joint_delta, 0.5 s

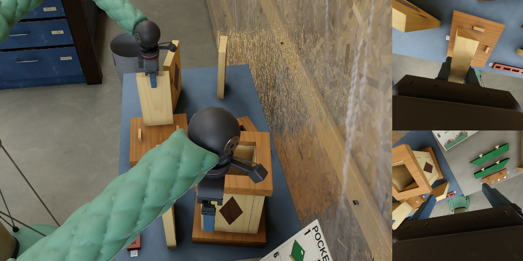R joints 103 36 -90 86 -80 98 -130, 870 -172 512, 0 0 -100, 0 -100 0, 110. L joints 113 81 -122 122 88 -80 -127, 591 481 271, 0 0 -100, 22 -98 0, 30. Torso joints 712. Camera 901 -590 1175, -10 67 -73, 99 12 -2

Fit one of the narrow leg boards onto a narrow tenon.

R501501500501500501500500 L498502506501501496505518
